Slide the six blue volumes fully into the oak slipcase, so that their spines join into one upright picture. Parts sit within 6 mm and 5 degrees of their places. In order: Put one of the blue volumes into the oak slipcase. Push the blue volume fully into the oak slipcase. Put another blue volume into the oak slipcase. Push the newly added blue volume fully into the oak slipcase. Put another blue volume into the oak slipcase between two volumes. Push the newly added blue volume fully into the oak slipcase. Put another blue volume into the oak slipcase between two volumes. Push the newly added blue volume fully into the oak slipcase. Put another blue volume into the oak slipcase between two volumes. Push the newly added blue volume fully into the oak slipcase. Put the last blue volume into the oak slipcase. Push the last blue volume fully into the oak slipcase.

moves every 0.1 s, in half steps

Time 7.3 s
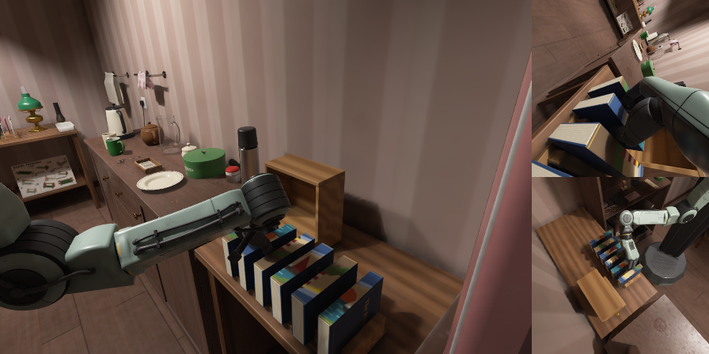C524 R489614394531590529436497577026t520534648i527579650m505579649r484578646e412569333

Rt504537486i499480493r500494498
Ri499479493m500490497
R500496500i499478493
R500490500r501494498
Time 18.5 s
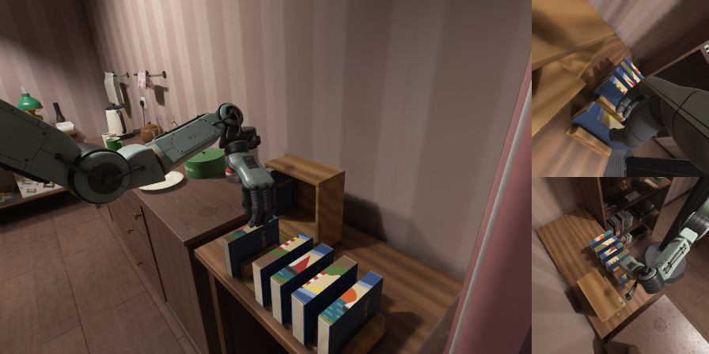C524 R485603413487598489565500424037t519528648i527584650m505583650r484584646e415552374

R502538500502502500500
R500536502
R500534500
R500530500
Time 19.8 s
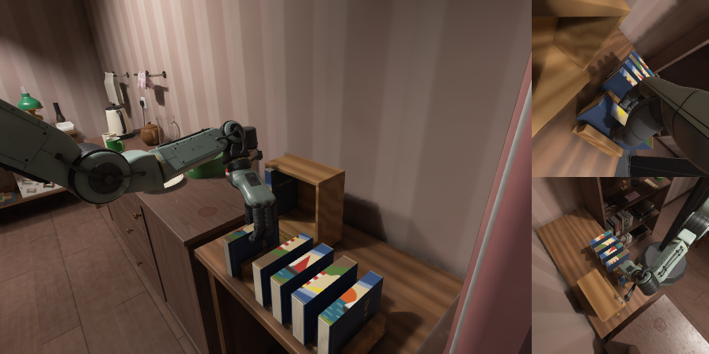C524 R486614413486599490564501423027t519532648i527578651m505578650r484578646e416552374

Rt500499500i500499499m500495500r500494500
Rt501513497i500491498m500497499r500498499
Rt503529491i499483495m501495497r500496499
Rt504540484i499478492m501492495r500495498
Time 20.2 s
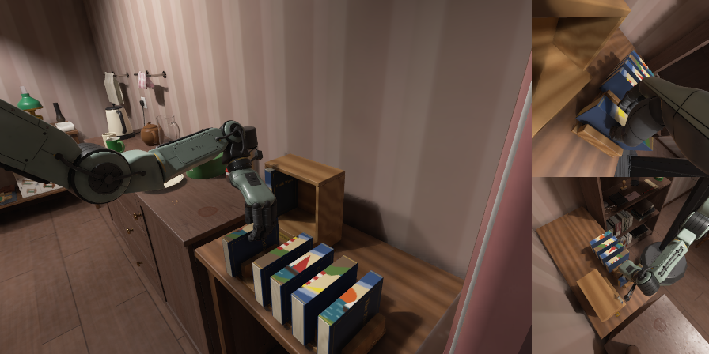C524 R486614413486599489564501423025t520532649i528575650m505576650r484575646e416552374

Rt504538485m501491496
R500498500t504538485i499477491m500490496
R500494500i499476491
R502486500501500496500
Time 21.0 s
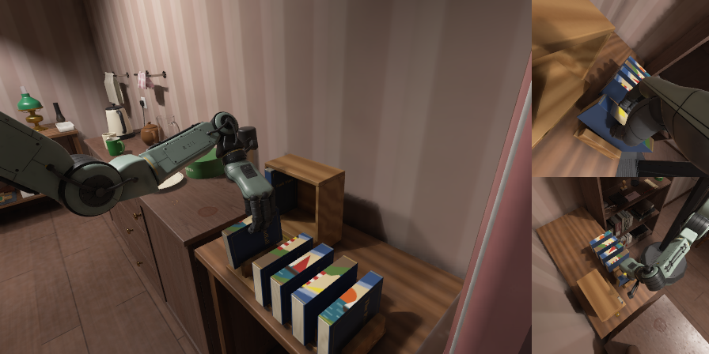C524 R486605414496600497565501424023t520534648i526576650m505576649r484574645e411557369

R499424504519496473500
R496432499522498468500
R489444494527500462500
R484458489532500459500t502537486
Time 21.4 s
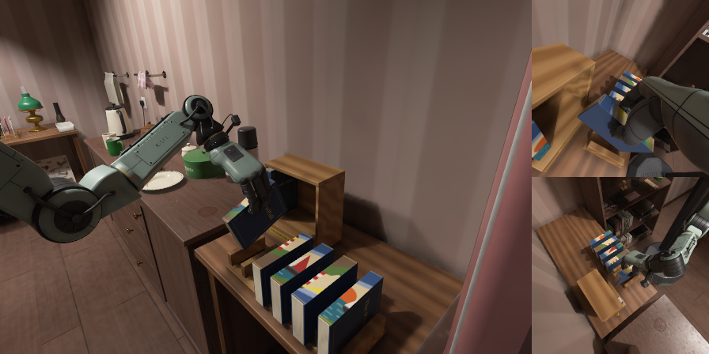C524 R487592415517598513567498425023t520534648i526576650m505576649r484574645e402565361

R482472486532502459500
R485482485532502459500
R488488490532502457500
R491488492532502457500
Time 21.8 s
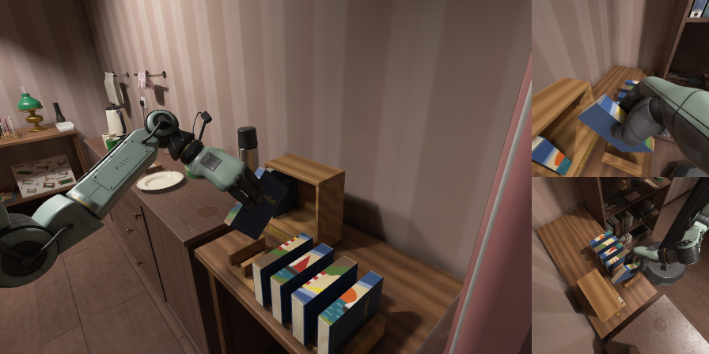C524 R484585413549579538565496424023t520534648i526576650m505576649r484574645e389573345

R497488495532502459500
R500488498534500460500
R506488501534500458500
R510488502534500458500
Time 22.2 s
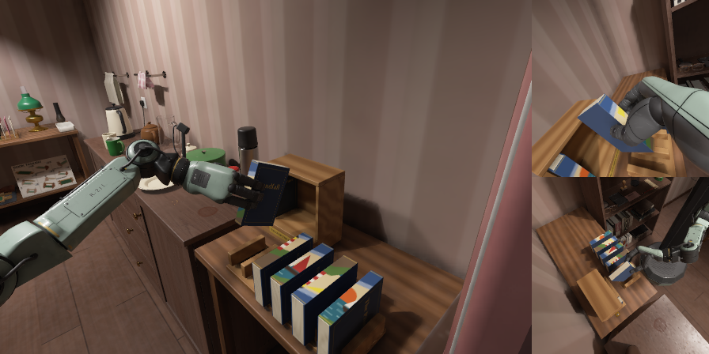C524 R486581413569548554563496423023t520534648i526576650m505576649r484574645e380577334

R511488504532498459500
R509490504529498467500
R506492503521498475500
R504494503513498484500
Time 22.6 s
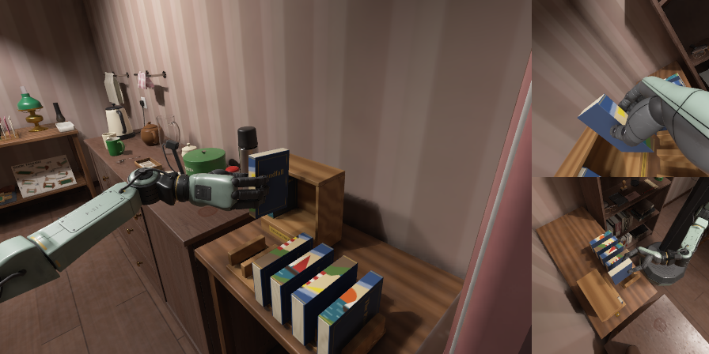C524 R488578414576520562563496423023t520534648i526576650m505576649r484574645e378577330

hold
Rt501537485i501475490m501491497
hold
hold
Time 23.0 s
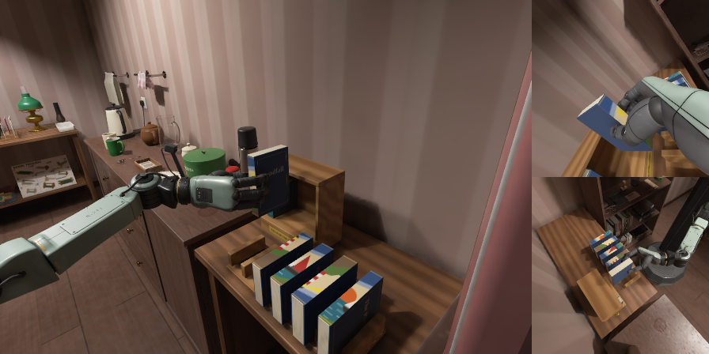C524 R488577415577514563564496423023t520534648i529575650m505576650r484575645e378577330

hold
Ri497476491
R500496498
hold
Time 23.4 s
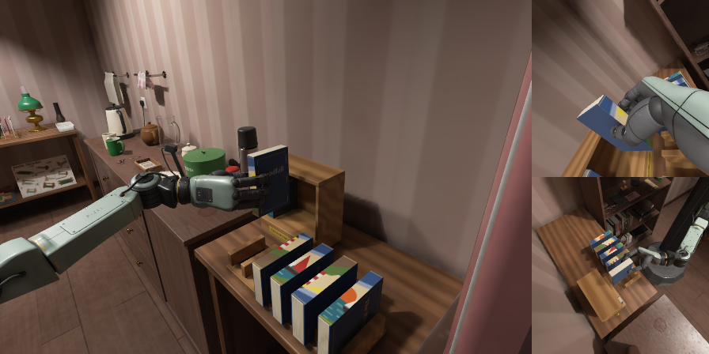C524 R488577415577515563564496423023t519534648i526576650m505576650r484575646e378577330

R500498498
hold
hold
hold
R500506500e500508500
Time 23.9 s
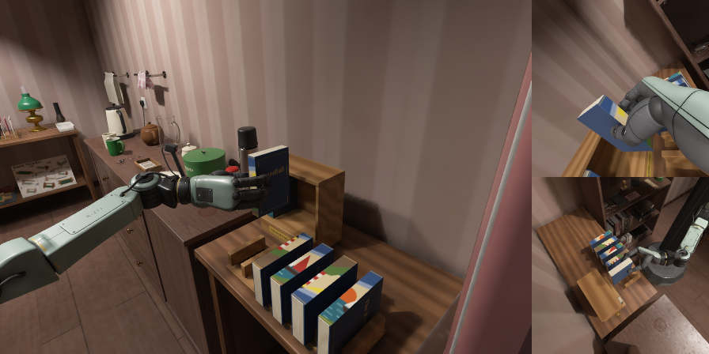C524 R489577415577515563564496423023t519534648i526576650m505576650r484575645e378577330

R500522500e500524500
R500536500e500538500
R500546500e500542500
R500548500502500498500e500542500
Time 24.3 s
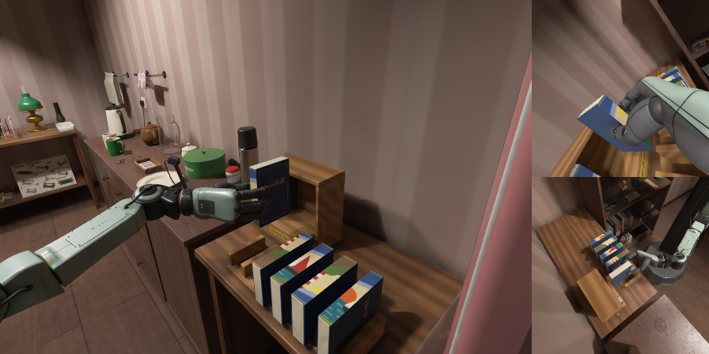C524 R489587415577514563564496423023t519534648i526576650m505576650r484575645e378584330

R498546500e500542500
R498540500e500542500
R498540500e500542500
R500540500500500500500e500542500
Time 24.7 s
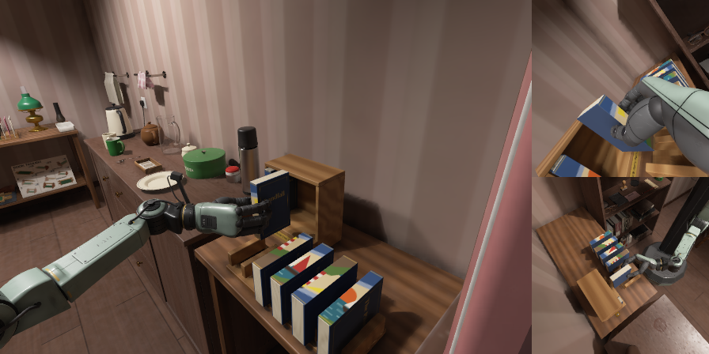C524 R488595415577514563564496423023t519534648i526576650m505576650r484575645e378594330

R500536498e500542500
R500522498e500538500
hold
Ri501475490
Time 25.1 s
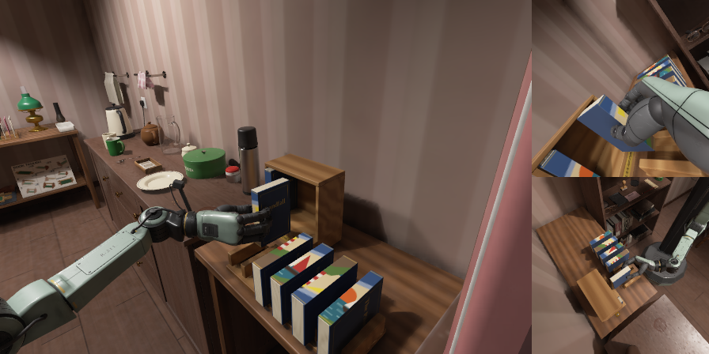C524 R489601414577514563564496423023t519534648i526576650m505576650r484575645e378601330

hold
hold
R500500502
R507504505502500502500
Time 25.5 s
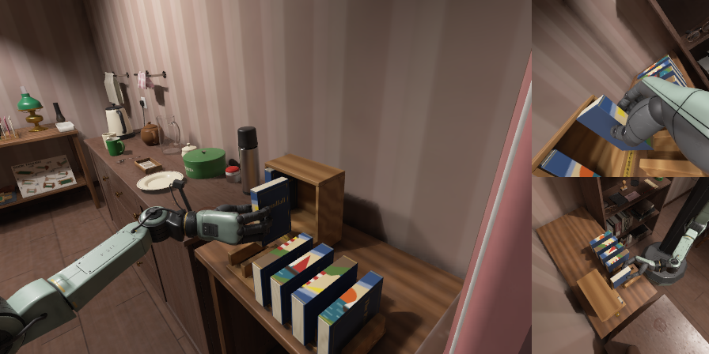C524 R489601415577514563564496423023t519534648i528575650m505576650r484576646e378601330

R516508511503500505500
R520506514
R517504515
R519502516
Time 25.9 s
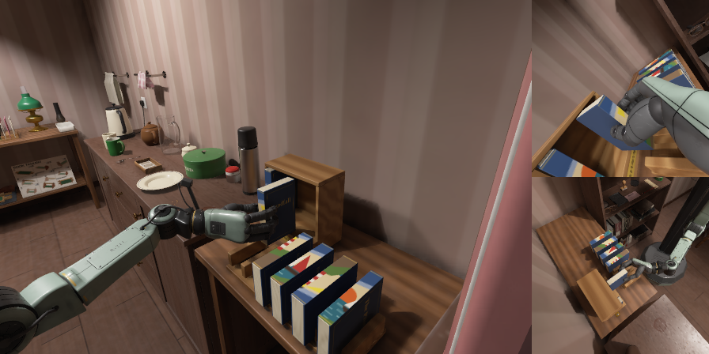C524 R493602418576515563564499423023t519534648i528575650m505576650r484576646e381600334

R523500517
R525500519
R526498523t503537485
R530500524
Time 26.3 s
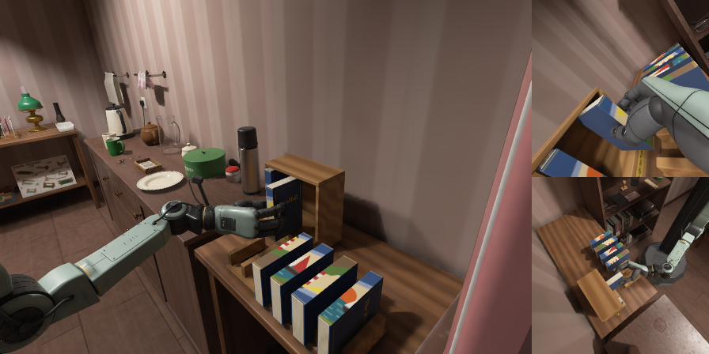C524 R499602423576515563564498423023t519534648i528575650m505576650r484576646e385599339

R532500526502500498500
R532500526
R532500526
R530502524
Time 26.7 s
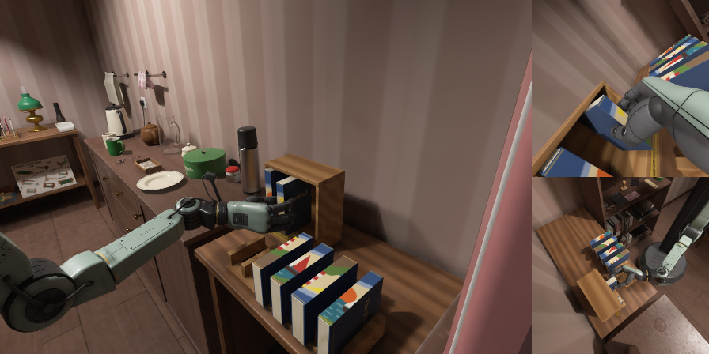C524 R506603429576514563564499423023t519534648i528575650m505576650r484576646e391596346

R527500521
R514500511500500498500
R504500503
hold
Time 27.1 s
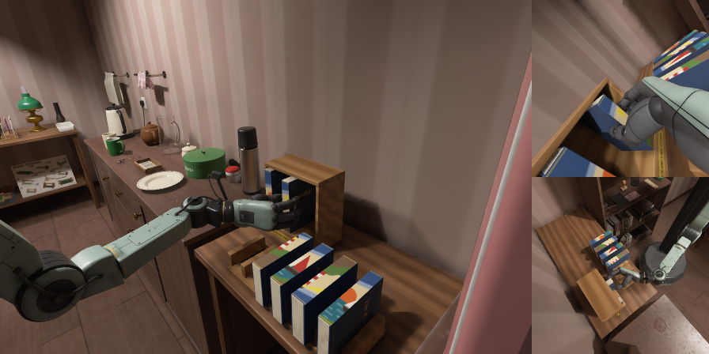C524 R509603431577513563564498423023t519534648i528575650m505576650r484576646e394595350

hold
R500500500t501519495i499487496m500495499r500497499
Rt501500500i500499500m500499500r500499500
Rt500499500i500501500m500501500r500501500
hold
